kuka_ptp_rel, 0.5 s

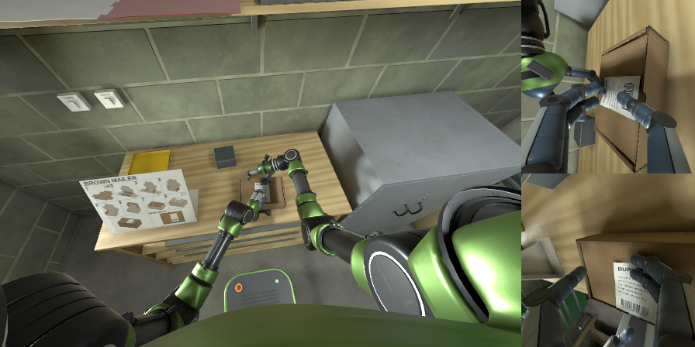R joints 1 18 69 69 -85 88, 588 -59 114, 5 48 -88, -7 -87 -48, 61, tips 0 -39 145, 12 39 147, -12 39 147. L joints -35 -8 105 10 -73 10, 477 -76 137, 74 -49 -46, -52 3 -85, 24, tips 0 21 145, 12 -20 146, -12 -20 147. Torso joints 752. Base. Head -9 57. Camera 98 -10 926, 54 -8 -84, -15 -99 0

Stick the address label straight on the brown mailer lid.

R: PTP_REL {A1 -0.16, A2 -4.34, A3 8.64, A4 -0.32, A5 -1.27, A6 3.98}
R: GRIP(74.6)
R: SET_index({index_x 0.0, index_y -3.8, index_z -0.4})
R: SET_middle({middle_x 0.0, middle_y -6.0, middle_z -0.8})
L: PTP_REL {A1 -15.24, A2 -4.81, A3 -3.57, A4 -26.03, A5 12.78, A6 26.76}
L: GRIP(24.0)
